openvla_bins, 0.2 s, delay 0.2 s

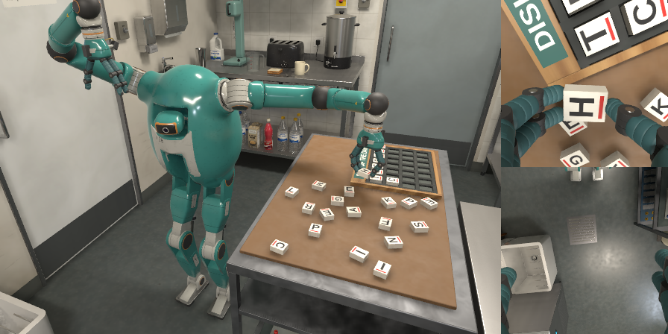R -460 -252 1122, 3 88 47, 90 18 -39, 126, tips 0 -75 146, 12 74 147, -12 74 147. L 396 10 1220, 1 89 46, 67 34 -66, 36, tips 0 27 146, 12 -26 147, -12 -26 147. Base. Camera 679, -2 -88 -47

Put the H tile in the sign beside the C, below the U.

128 128 128 128 128 128 255 128 128 128 128 128 128 128 128 128 160 125 144 128 100 114 43 128 128 128 128 128 128 128 128 128 128 128 128
